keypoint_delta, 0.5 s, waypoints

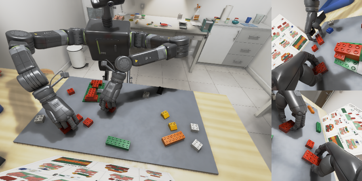R -259 495 315, 0 100 1, 81 0 -58, 26, tips 15 26 124, 23 67 125, 6 68 124, -10 40 64, -22 39 58. L -109 493 419, 0 100 0, 53 0 85, 26, tips 15 -27 123, 24 -68 125, 6 -68 124, -10 -40 64, -21 -39 57. Base. Camera 525, 4 68 74, 100 -5 0

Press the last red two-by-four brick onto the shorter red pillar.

R499458502514500488489499506t502522494i499489498m500490497r500500494l501501495 L483447529496500483503500515t501481495i499511497m500510497r500500495l500499496 B500500500
